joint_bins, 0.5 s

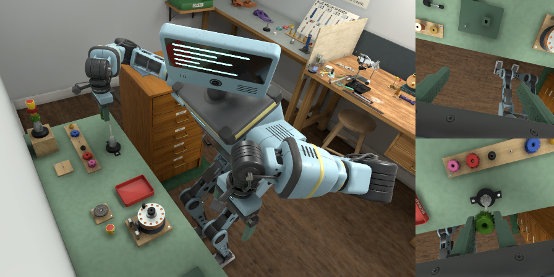R joints 133 63 -84 118 -77 103 -124, 436 -303 189, 0 0 -100, 1 -100 0, 30. L joints 37 120 20 120 129 -95 35, 347 379 296, 0 0 -100, 0 -100 0, 110. Torso joints 350. Base. Camera 705 660 944, -49 -57 -66, -82 57 11

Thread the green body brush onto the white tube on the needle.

124 135 128 141 126 124 133 58 128 128 128 128 128 128 128 255 128 128 128 128
